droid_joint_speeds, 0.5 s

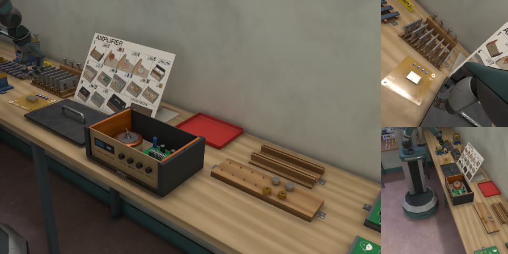R joints -88 20 128 11 0, 61 425 148, -1 -28 -96, 3 96 -28, 8, tips 15 30 124, 16 63 125, 6 44 74. Torso joints 649. Base. Camera 1396 -340 722, -52 71 -48, 79 61 5

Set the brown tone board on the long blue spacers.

[-0.01, 0.00, 0.00, 0.00, 0.01, 0.92, 0.000, 0.000, 0.000, 0.000, 0.000, 0.000, 0.000, 0.000, 0.000, 0.000, -0.036, 0.000, 0.023]
